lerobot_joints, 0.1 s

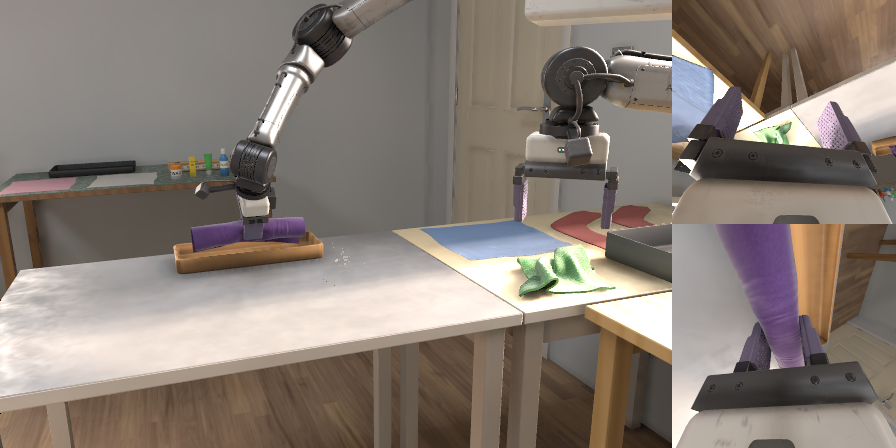R joints -22 67 -22 77 49 -67 56, 160 -682 98, -36 -34 -87, -64 -59 50, 37. L joints 43 10 -78 99 45 -97 80, 377 -45 226, 0 0 -100, 0 -100 0, 94. Torso joints 549. Base. Camera 1174 11 409, -87 -42 -25, -43 90 -2
{"right_j1.pos": -21.6, "right_j2.pos": 66.9, "right_j3.pos": -21.7, "right_j4.pos": 77.2, "right_j5.pos": 48.5, "right_j6.pos": -66.6, "right_j7.pos": 56.0, "right_grip.pos": 39, "left_j1.pos": 43.2, "left_j2.pos": 10.4, "left_j3.pos": -77.7, "left_j4.pos": 99.1, "left_j5.pos": 44.7, "left_j6.pos": -97.4, "left_j7.pos": 80.3, "left_grip.pos": 100, "t1.pos": 549.4, "forward.pos": 0.0, "left.pos": 0.0, "turn_left.pos": 0.0}

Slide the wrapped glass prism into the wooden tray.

{"right_j1.pos": -25.0, "right_j2.pos": 68.2, "right_j3.pos": -21.0, "right_j4.pos": 76.5, "right_j5.pos": 49.9, "right_j6.pos": -63.6, "right_j7.pos": 55.1, "right_grip.pos": 32, "left_j1.pos": 43.2, "left_j2.pos": 10.4, "left_j3.pos": -77.7, "left_j4.pos": 99.0, "left_j5.pos": 44.6, "left_j6.pos": -97.4, "left_j7.pos": 80.3, "left_grip.pos": 100, "t1.pos": 549.5, "forward.pos": -0.1, "left.pos": -0.1, "turn_left.pos": 0.0}
